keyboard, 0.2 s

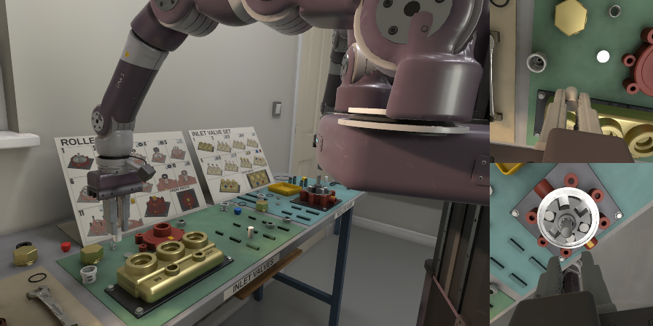R 317 226 1102, 1 100 1, 93 -1 38, 24. L -260 271 589, -1 100 0, 62 1 79, 14. Base. Camera 378, 1 20 98, 100 -5 0

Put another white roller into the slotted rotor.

L> a1 r2 x14
